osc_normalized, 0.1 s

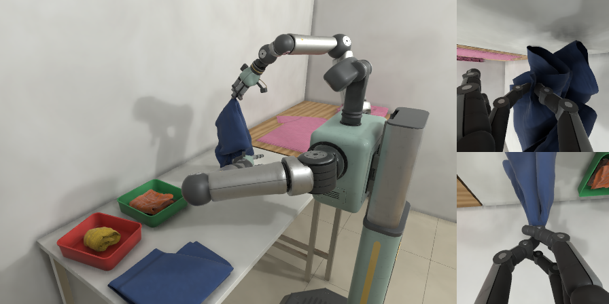R 574 -101 424, 62 0 -78, 0 100 0, 0, tips 0 2 142, 23 -8 141, 0 17 150, -23 -12 140. L 526 -87 120, 51 -80 -30, 84 54 1, 0, tips 0 10 146, 23 -89 140, 0 -8 148, -23 -87 141. Base. Camera -181 1050 764, 52 -75 -41, -82 -57 0

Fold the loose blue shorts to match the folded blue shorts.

[0.001, -0.014, -0.022, 0.000, 0.000, 0.000, 1.00, 0.000, 0.000, 0.000, 0.000, 0.000, 0.000, 0.000, 0.000, 0.000, 0.000, 0.000, 0.000, -0.026, 0.056, 0.019, 0.018, 0.009, -0.057, 1.00, 0.000, 0.000, 0.000, 0.000, 0.000, 0.000, 0.000, 0.000, 0.000, 0.000, 0.000, 0.000, 0.000, 0.000, 0.000]
